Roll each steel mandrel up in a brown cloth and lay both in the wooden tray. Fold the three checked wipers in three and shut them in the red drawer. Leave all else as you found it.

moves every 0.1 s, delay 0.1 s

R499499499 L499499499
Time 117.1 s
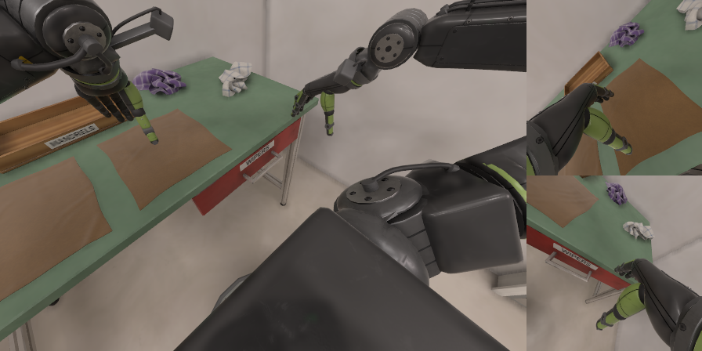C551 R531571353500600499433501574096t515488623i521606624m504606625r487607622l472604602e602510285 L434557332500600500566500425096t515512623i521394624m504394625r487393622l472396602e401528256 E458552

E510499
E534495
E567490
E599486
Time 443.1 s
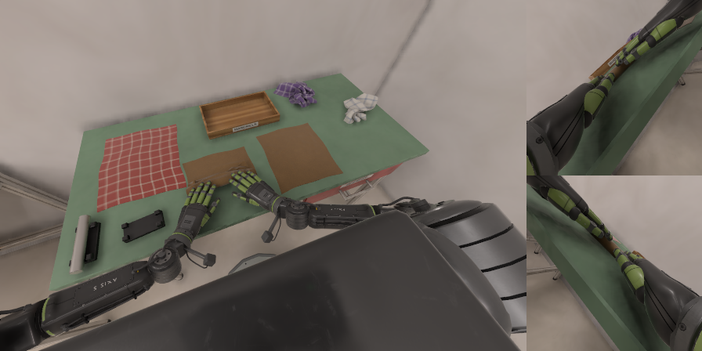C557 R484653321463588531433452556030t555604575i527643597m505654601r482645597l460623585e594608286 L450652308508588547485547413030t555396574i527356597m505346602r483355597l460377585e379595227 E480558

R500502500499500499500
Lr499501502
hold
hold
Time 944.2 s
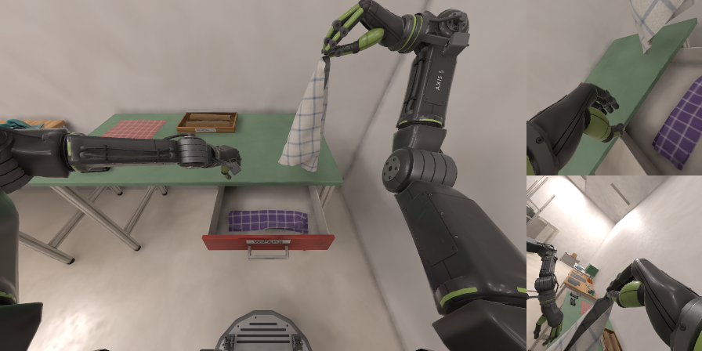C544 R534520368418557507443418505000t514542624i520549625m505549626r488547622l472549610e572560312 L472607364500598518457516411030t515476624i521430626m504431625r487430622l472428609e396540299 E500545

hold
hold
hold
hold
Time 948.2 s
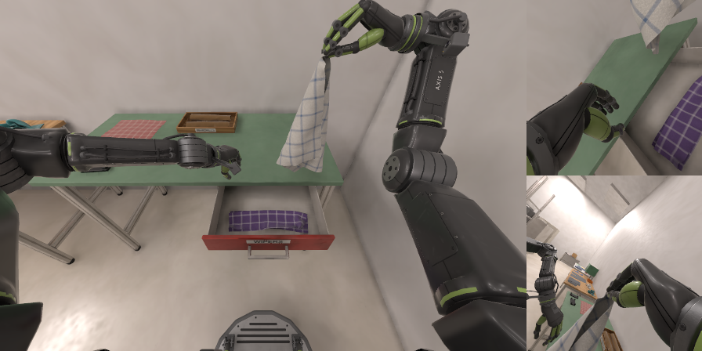C544 R534520368418557507443418505000t514542624i520549625m505549626r488547622l472549610e572560312 L472607364500598518457516411030t515476624i521430626m504431625r487430622l472428609e396540299 E500545

hold
hold
hold
hold
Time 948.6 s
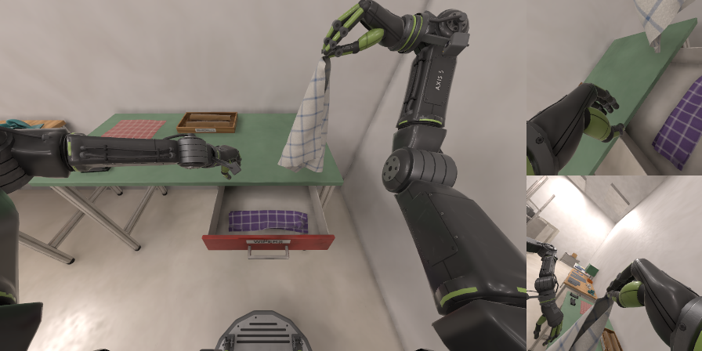C544 R534520368418557507443418505000t514542624i520549625m505549626r488547622l472549610e572560312 L472607364500598518457516411030t515476624i521430626m504431625r487430622l472428609e396540299 E500545

hold
hold
hold
hold
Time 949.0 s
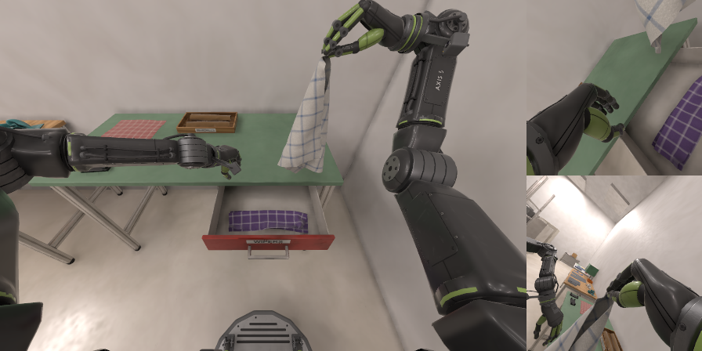C544 R534520368418557507443418505000t514542624i520549625m505549626r488547622l472549610e572560312 L472607364500598518457516411030t515476624i521430626m504431625r487430622l472428609e396540299 E500545

hold
hold
hold
hold
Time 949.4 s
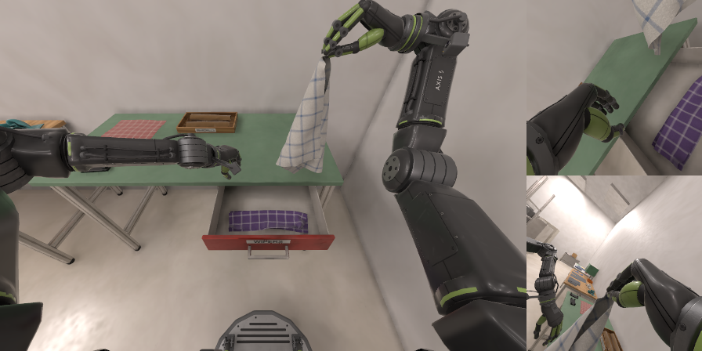C544 R534520368418557507443418505000t514542624i520549625m505549626r488547622l472549610e572560312 L472607364500598518457516411030t515476624i521430626m504431625r487430622l472428609e396540299 E500545

hold
hold
hold
hold
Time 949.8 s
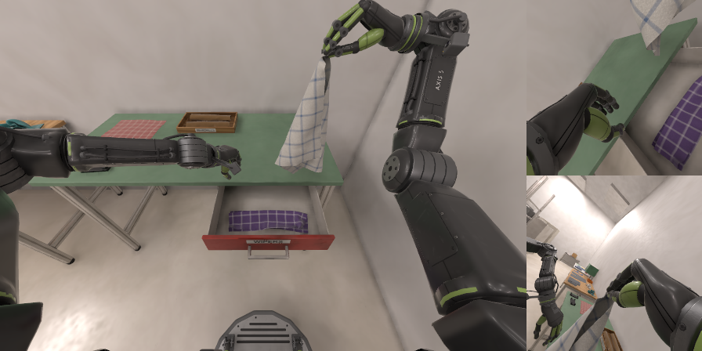C544 R534520368418557507443418505000t514542624i520549625m505549626r488547622l472549610e572560312 L472607364500598518457516411030t515476624i521430626m504431625r487430622l472428609e396540299 E500545

hold
hold
hold
hold
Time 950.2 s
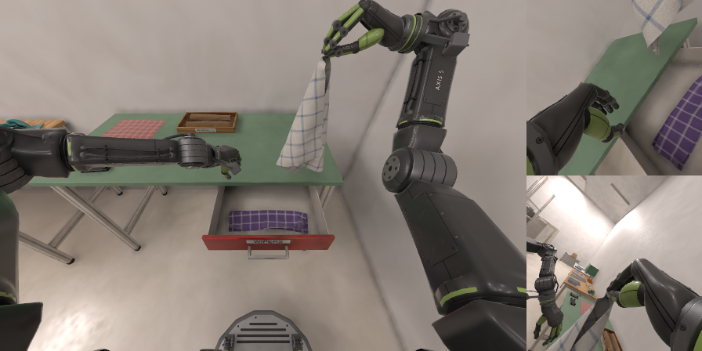C544 R534520368418557507443418505000t514542624i520549625m505549626r488547622l472549610e572560312 L472607364500598518457516411030t515476624i521430626m504431625r487430622l472428609e396540299 E500545

hold
hold
hold
hold
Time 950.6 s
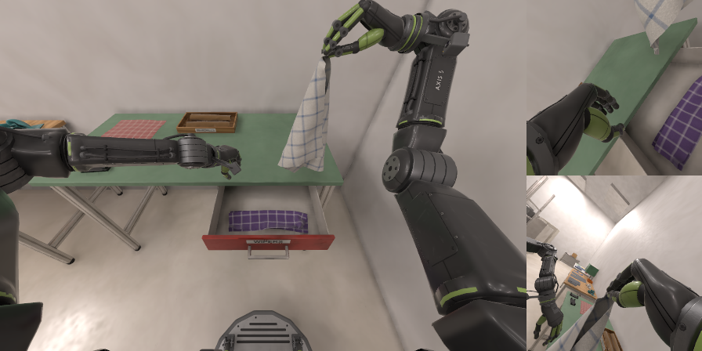C544 R534520368418557507443418505000t514542624i520549625m505549626r488547622l472549610e572560312 L472607364500598518457516411030t515476624i521430626m504431625r487430622l472428609e396540299 E500545

hold
hold
hold
hold
hold
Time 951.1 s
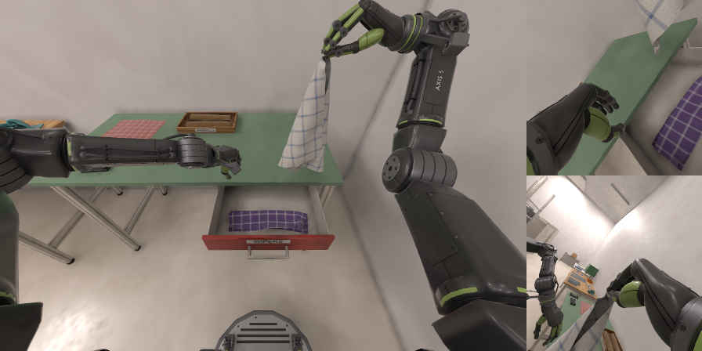C544 R534520368418557507443418505000t514542624i520549625m505549626r488547622l472549610e572560312 L472607364500598518457516411030t515476624i521430626m504431625r487430622l472428609e396540299 E500545

hold
hold
hold
hold
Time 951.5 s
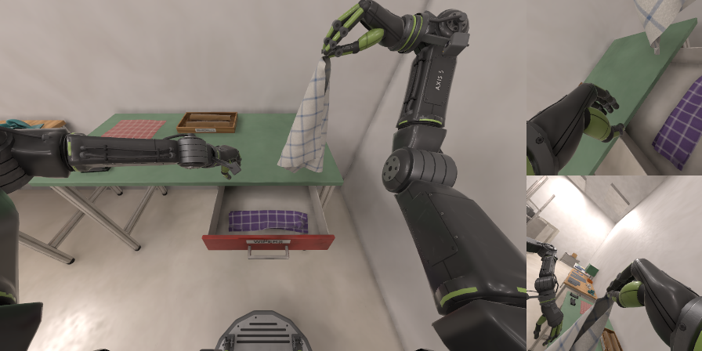C544 R534520368418557507443418505000t514542624i520549625m505549626r488547622l472549610e572560312 L472607364500598518457516411030t515476624i521430626m504431625r487430622l472428609e396540299 E500545

hold
hold
hold
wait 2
Re507499498
